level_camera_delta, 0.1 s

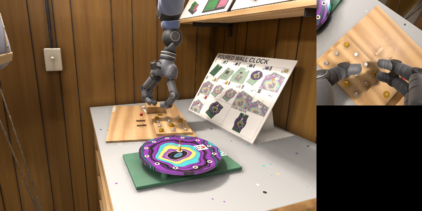R -6 253 904, -22 95 -20, -75 -4 66, 31, tips 0 -27 158, 15 26 160, -15 26 160. Camera 337, 0 27 96, 100 0 0

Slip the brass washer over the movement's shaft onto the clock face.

R504503541510459493499t500500500i500500501m500500500
